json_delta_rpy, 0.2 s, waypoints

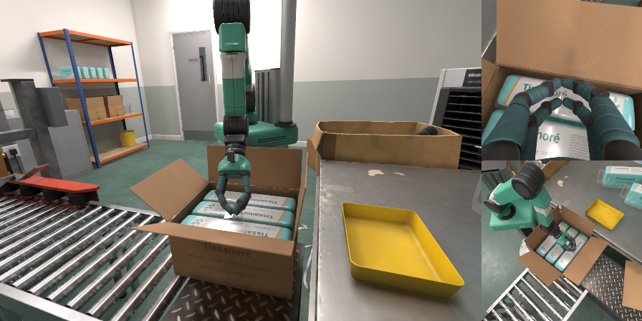R 305 419 804, 33 54 -77, 86 -51 0, 0, tips 18 -6 146, 18 7 146, -18 8 147, -18 -8 147. Camera 522 920 1124, -41 -85 -32, -89 45 -3

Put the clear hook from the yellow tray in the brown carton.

{"arm": {"position": {"x": 1.6, "y": -3.3, "z": -16.0}, "rotation": {"roll": 0.0, "pitch": -0.1, "yaw": -0.3}, "thumb": {"thumb_x": 0.0, "thumb_y": 2.3, "thumb_z": -1.1}, "index": {"index_x": 0.0, "index_y": -4.0, "index_z": -1.8}, "middle": {"middle_x": 0.0, "middle_y": -5.2, "middle_z": -2.2}, "ring": {"ring_x": 0.0, "ring_y": 5.1, "ring_z": -2.2}}}
